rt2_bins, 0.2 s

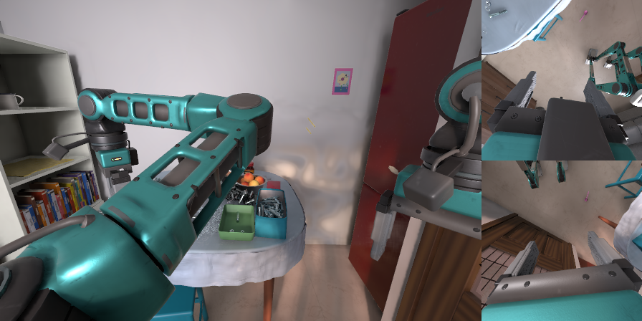R 404 70 283, 0 0 -100, 0 100 0, 94. L 162 562 265, 0 0 -100, 0 -100 0, 94. Camera 101 71 486, 62 72 -29, 76 -65 0

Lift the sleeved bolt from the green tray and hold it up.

0 128 128 128 128 128 128 0 128 128 128 128 128 128 0
